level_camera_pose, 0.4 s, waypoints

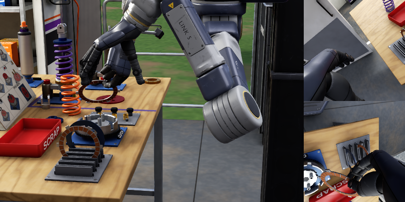R -134 377 1460, -58 68 44, 16 63 -76, 0, tips 15 42 125, 23 54 125, 6 54 126, -10 43 56, -22 42 51. L -87 275 1088, 0 100 0, 99 0 -15, 96, tips 15 12 123, 21 -106 124, 4 -106 125, -13 -107 122, -28 -104 102. Base. Camera 603, 0 29 96, 100 1 0
R466594615442568544516563424000t500500500i500500500m500500500r500500500l500500500 L478569522500600500599500485096t500500500i500500500m500500500r500500500l500500500 B500500500

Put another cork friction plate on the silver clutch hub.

R465609636431546556528588463000t503523490i498490496m499488494r500499500
